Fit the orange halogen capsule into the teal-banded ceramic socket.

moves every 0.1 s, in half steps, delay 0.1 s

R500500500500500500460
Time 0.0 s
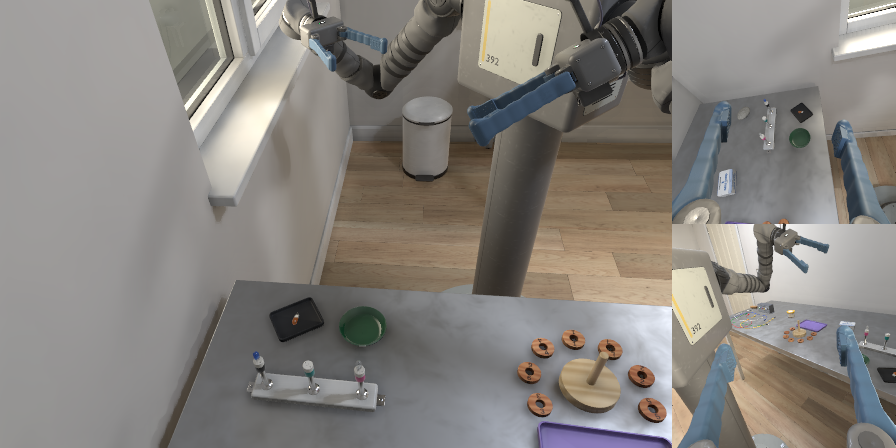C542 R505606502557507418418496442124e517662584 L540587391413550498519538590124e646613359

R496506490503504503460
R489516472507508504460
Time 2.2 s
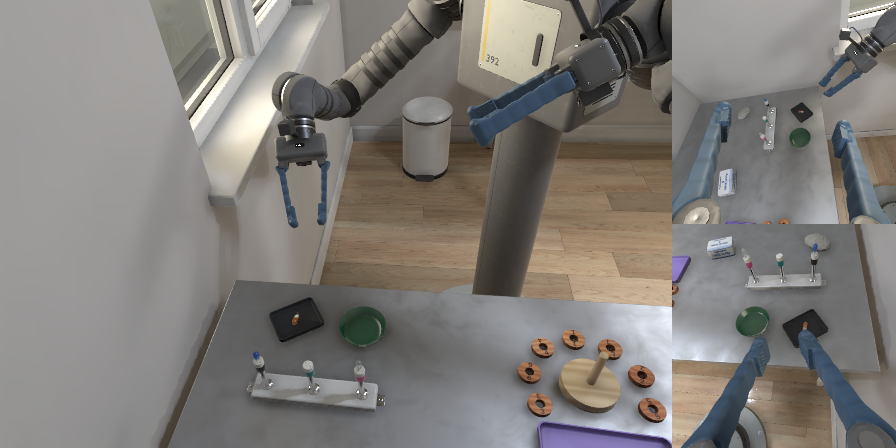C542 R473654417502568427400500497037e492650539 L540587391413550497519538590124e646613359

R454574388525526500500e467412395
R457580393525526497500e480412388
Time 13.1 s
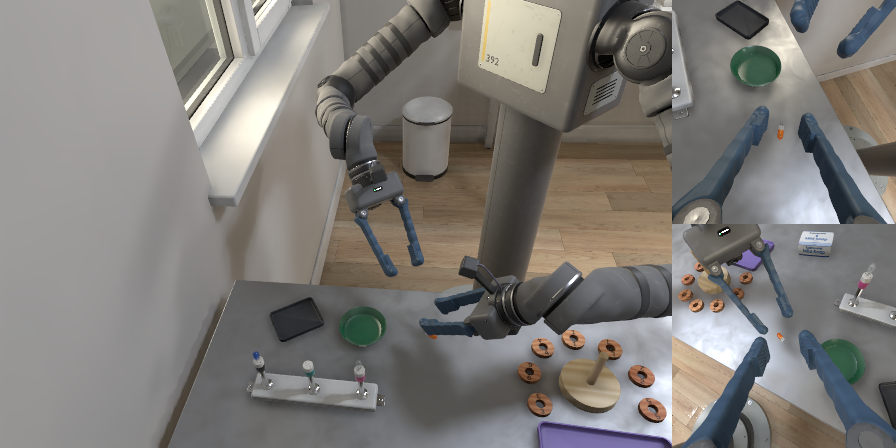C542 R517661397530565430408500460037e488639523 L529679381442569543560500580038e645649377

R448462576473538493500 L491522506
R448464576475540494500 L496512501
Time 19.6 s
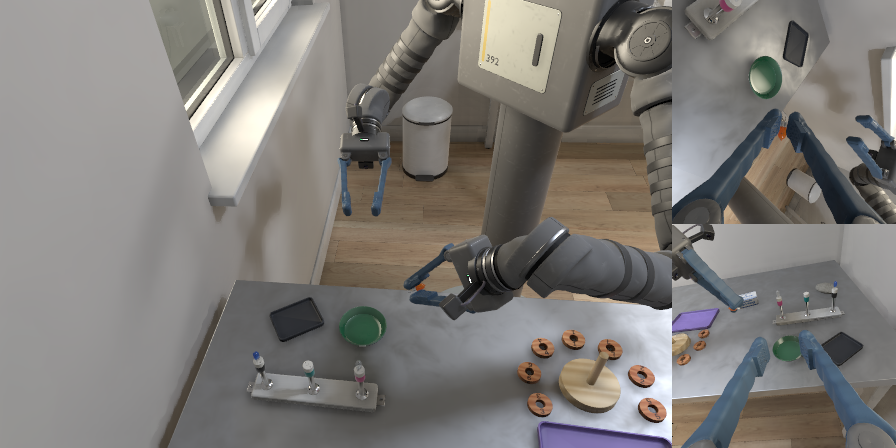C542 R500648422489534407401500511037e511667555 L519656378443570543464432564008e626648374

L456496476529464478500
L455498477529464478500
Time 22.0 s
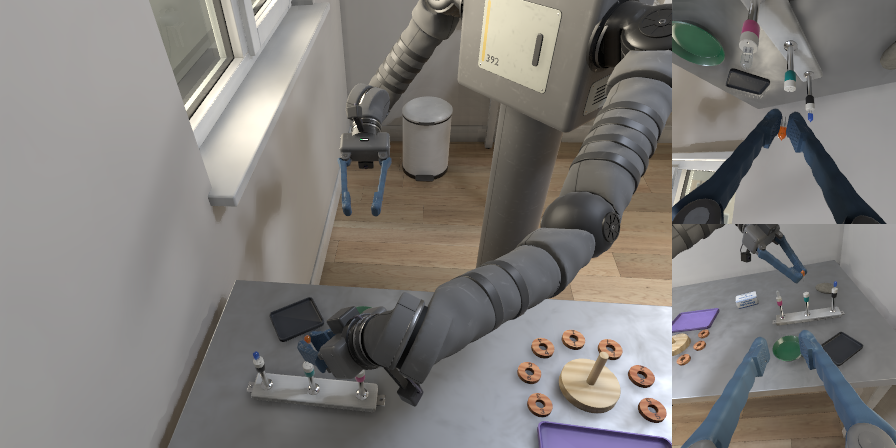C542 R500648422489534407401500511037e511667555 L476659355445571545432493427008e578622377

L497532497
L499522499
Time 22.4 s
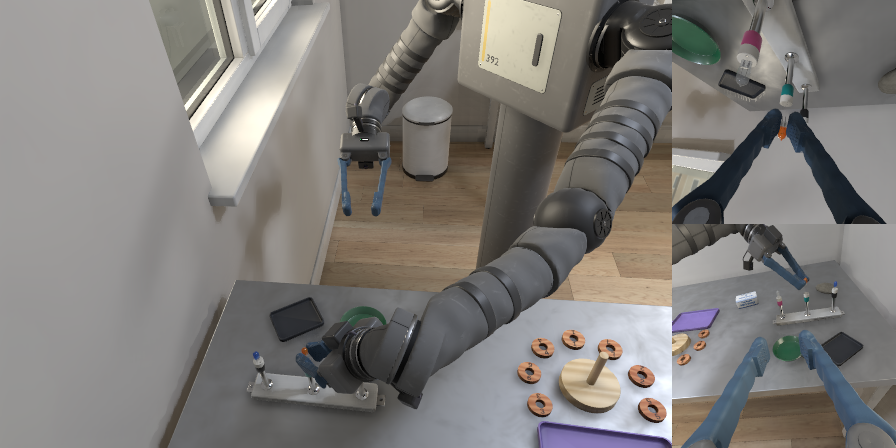C542 R500648422490534407401500511037e511667555 L475665354445571544438500422008e576622378

hold
hold
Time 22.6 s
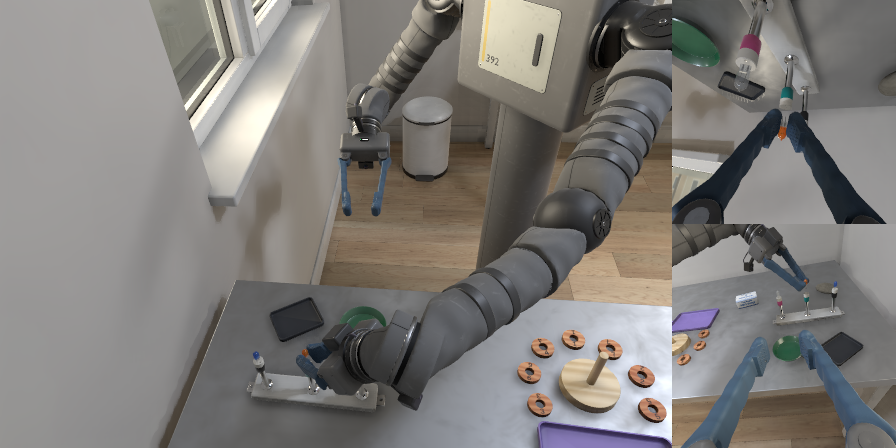C542 R500648422490534407401500511037e511667555 L475666354445571544438500422008e576622378

L500502500
L500504500499502499500
L500506500497502497500
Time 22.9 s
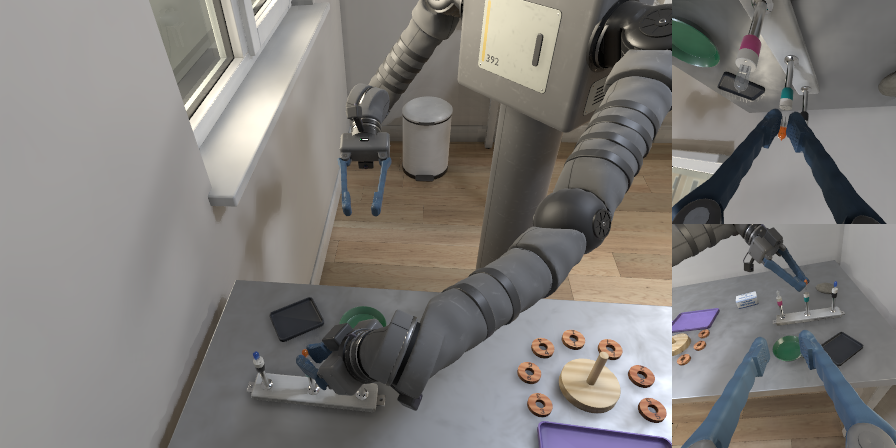C542 R500648422490534407401500511037e511667555 L475666354445571544438500422008e576622378

L500506500
L500508500
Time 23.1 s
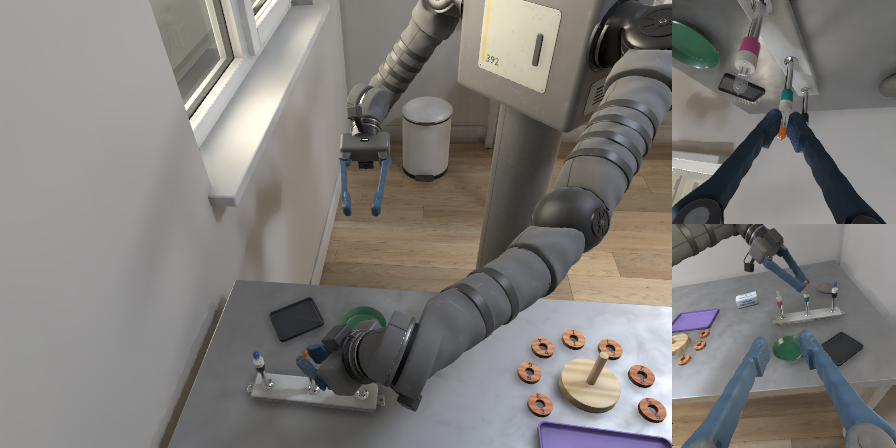C542 R500648422490534407401500511037e511667555 L475666354446572544437500422008e575622378

L500510500
L500510500
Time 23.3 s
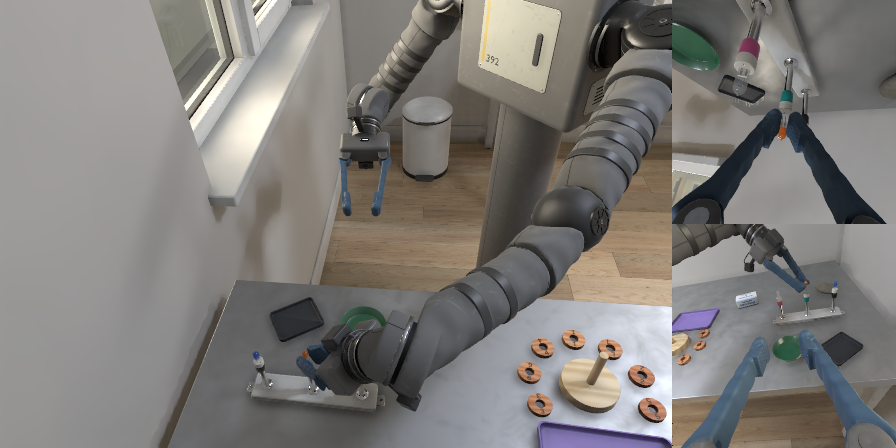C542 R500648422490534407401500511037e511667555 L475667354446572543437500422008e575622378

L500510500
L500508500
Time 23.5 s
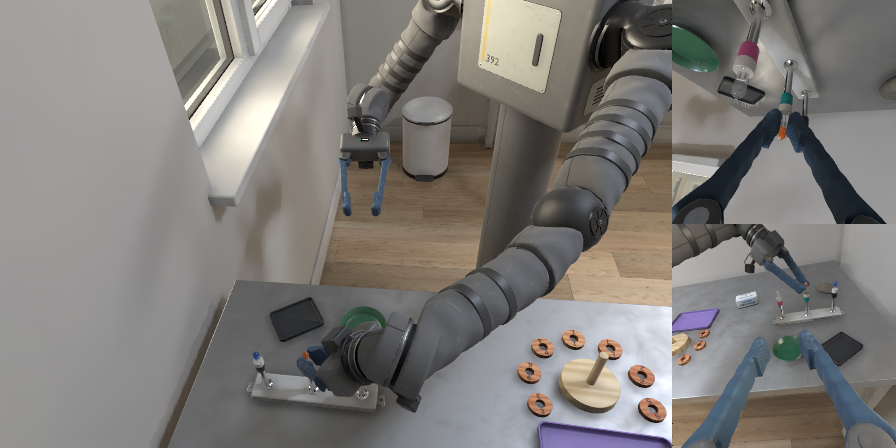C542 R500648422490534407401500511037e511667555 L475668354446572543437500422008e575622379

L500508500
L500506500
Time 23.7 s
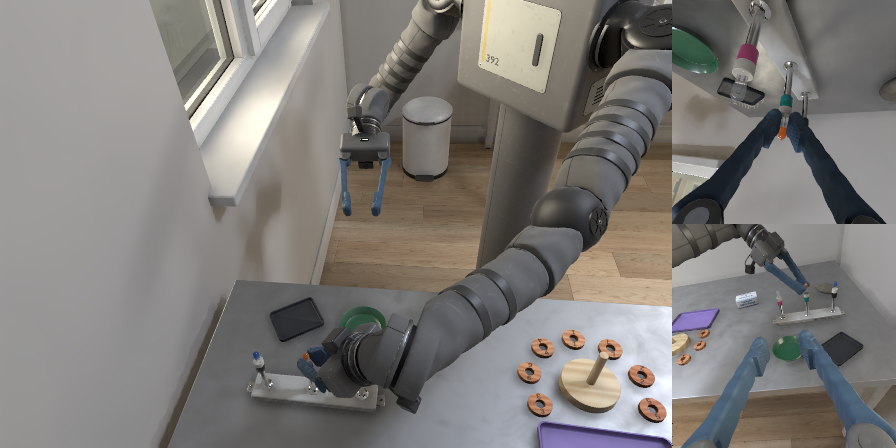C542 R500648422490534407401500511037e511667555 L475668354446572543437500422008e575622379

L500508500
hold
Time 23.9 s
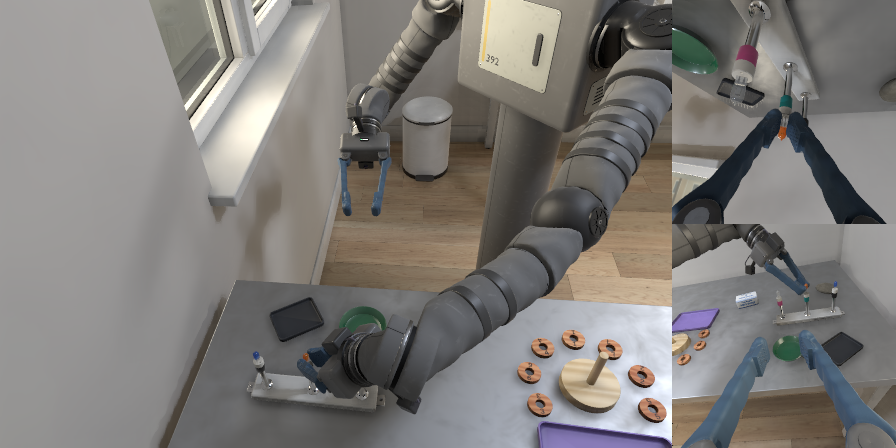C542 R500648422490534407401500511037e511667555 L475669354446572543437500422008e575622379

hold
L500504500
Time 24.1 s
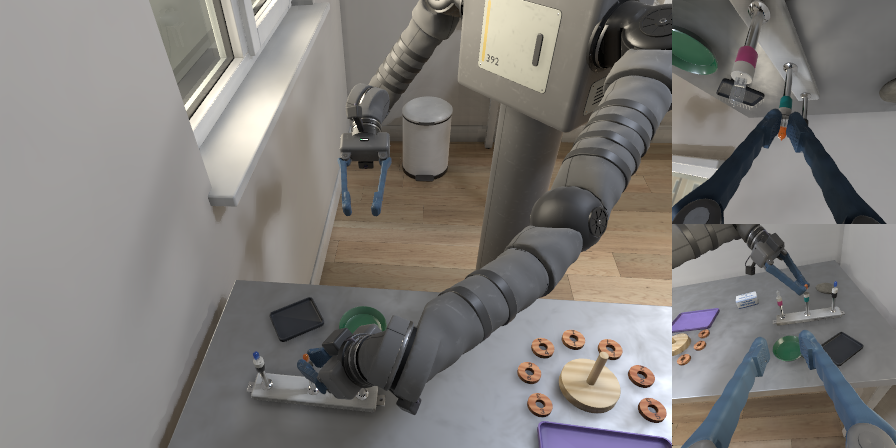C542 R500648422490534407401500511037e511667555 L475669354446572544437500422008e575622379

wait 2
L500506500
L500510500
L500514500
L500518500
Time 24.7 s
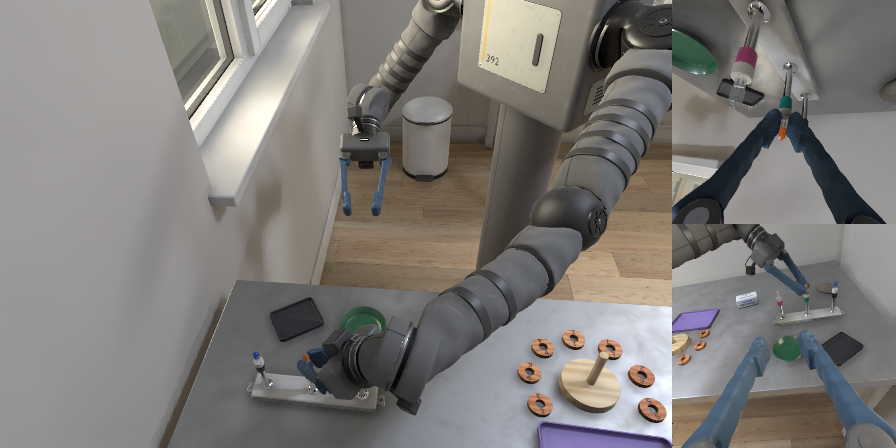C542 R500648422490534407401500511037e511667555 L475669354446572544437500422008e575622379

L500520500
L500522500
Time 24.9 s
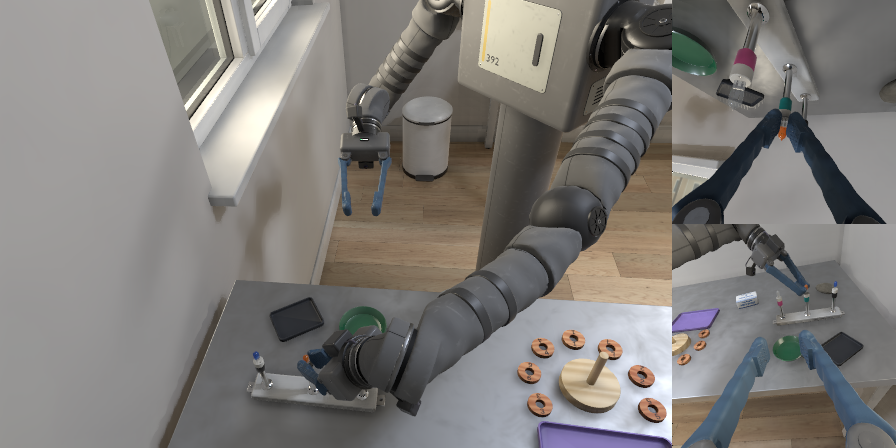C542 R500648422490534407401500511037e511667555 L475670354446572544437500422008e575622379

L500520500
L500518500
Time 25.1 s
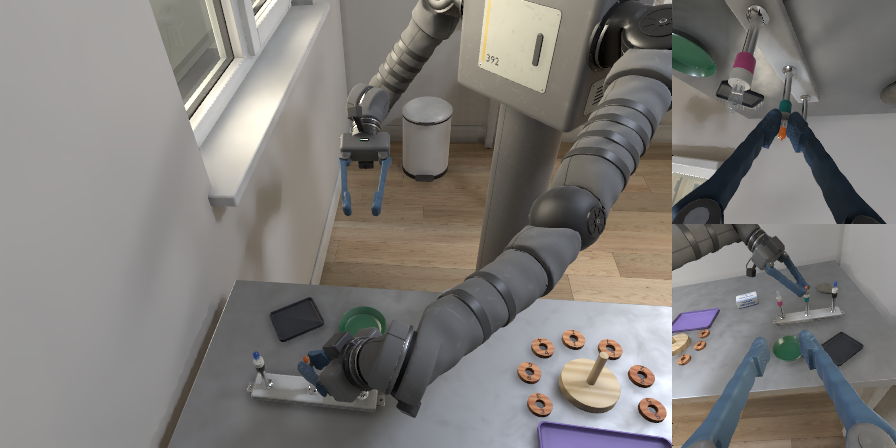C542 R500648422490534407401500511037e511667555 L475670354446571544437500422008e574622379

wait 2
L500514500
L500510500
L500508500
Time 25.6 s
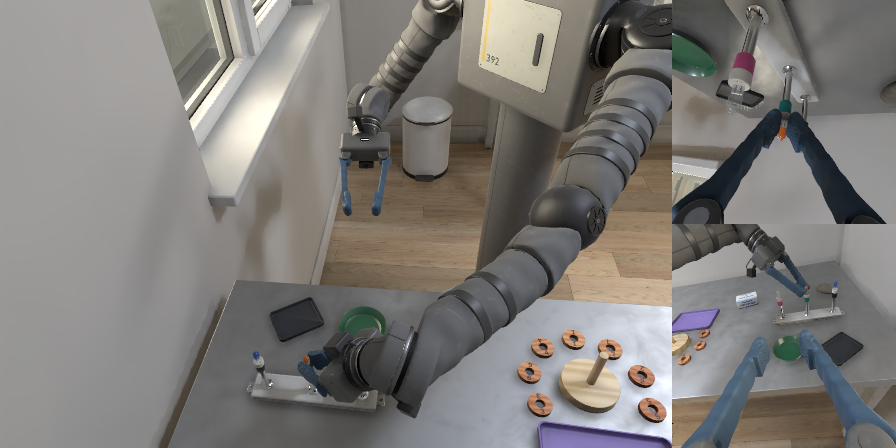C542 R500648422490534407401500511037e511667555 L475670354445571544437500422007e574622379

hold
hold
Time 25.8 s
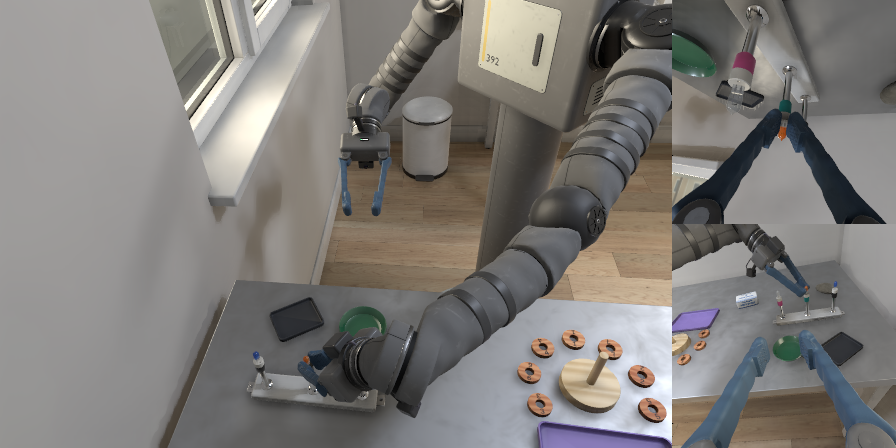C542 R500648422490534407401500511037e511667555 L475670354446572544437500422007e574622379

hold
L500504500
L500500500
hold
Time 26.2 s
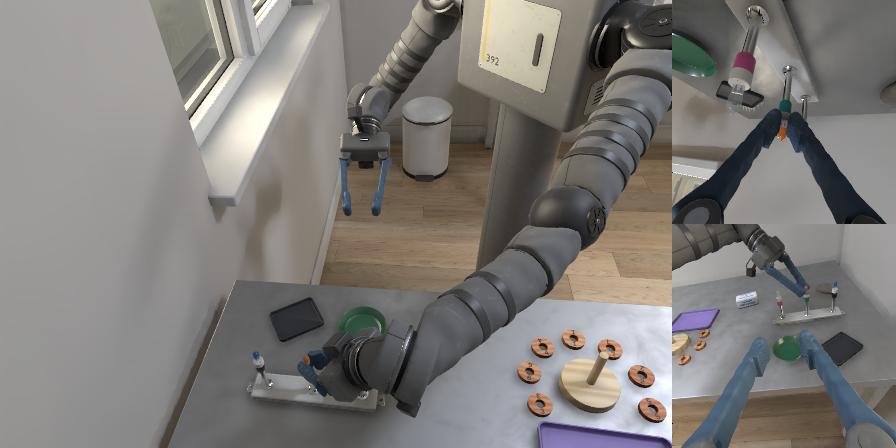C542 R500648422490534407401500511037e511667555 L475670354446572544437500422008e574622379

hold
hold
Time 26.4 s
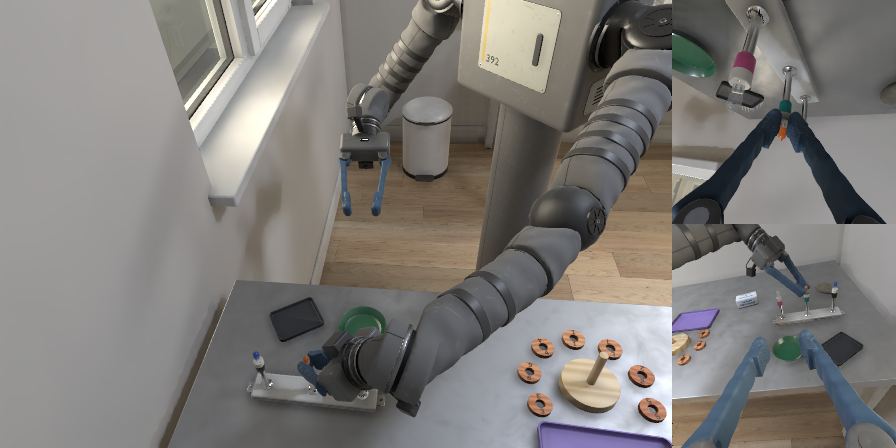C542 R500648422490534407401500511037e511667555 L475670354446572543437500422008e574622379

L500502500
L500504500500500500519
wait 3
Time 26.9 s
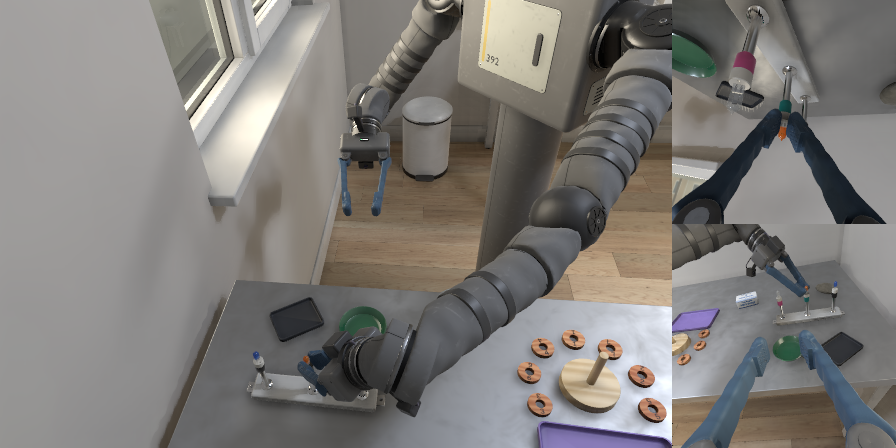C542 R500648422490534407401500511037e511667555 L475670354446572544437500422008e574622379

hold
hold
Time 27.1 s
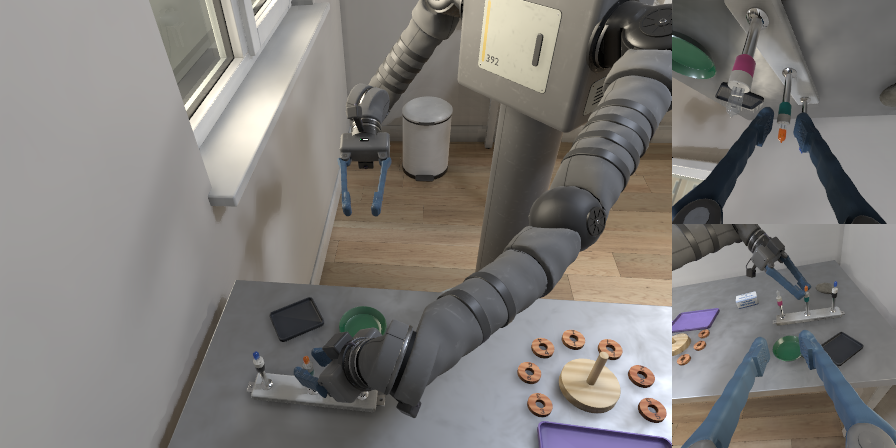C542 R500648422490534407401500511037e511667555 L475671354446572544437500422027e574622379

L501496499
L509478494
L517456486
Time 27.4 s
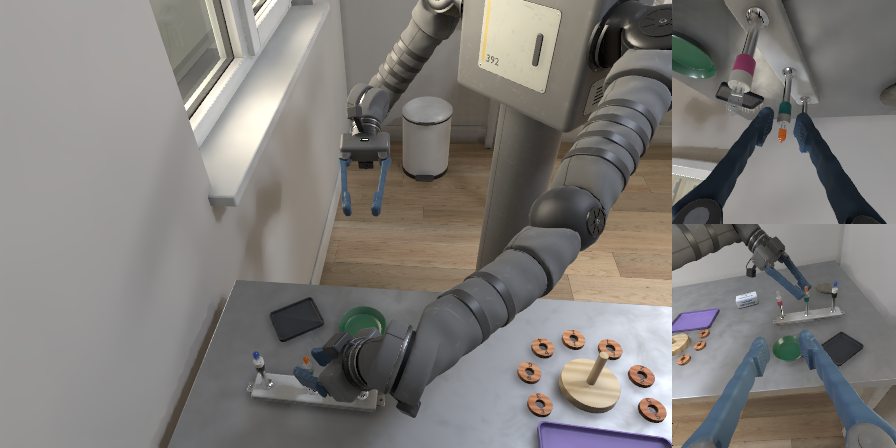C542 R500648422490534407401500511037e511667555 L475671354446572544437500422027e574622379

L533428473
L547410462500500500534
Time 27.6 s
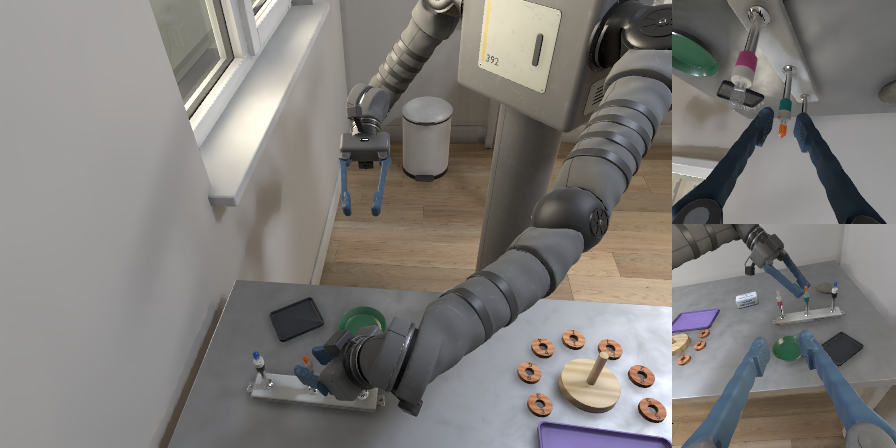C542 R500648422490534407401500511037e511667555 L476668353446572543437500422027e576622378

L556406457
L557412455
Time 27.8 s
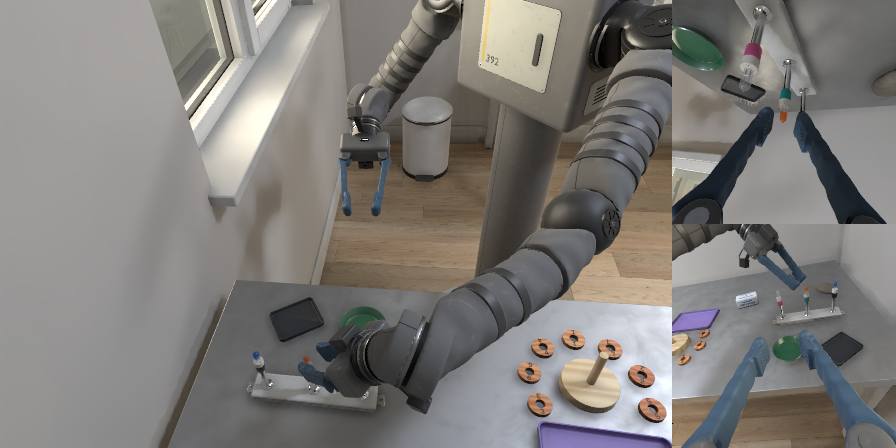C542 R500648422490534407401500511037e511667555 L479662350446572543437499422027e579621375

L547430462
L536448471
